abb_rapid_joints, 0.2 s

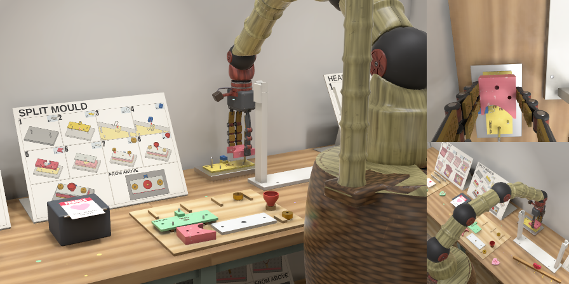R joints 13 53 21 56 0 50 83, 767 -165 76, 0 0 -100, -99 10 0, 59. Torso joints 262. Camera -741 958 604, 80 -54 -26, -56 -83 -1
MoveAbsJ [12.8,52.6,21.3,55.9,0.5,49.8,82.9], vmax, fine, tool0;
g_MoveTo 58.8;
Set_torso [262.2];

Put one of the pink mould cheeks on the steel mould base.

MoveAbsJ [12.8,52.8,21.3,55.8,0.5,49.8,82.5], vmax, fine, tool0;
g_MoveTo 49.1;
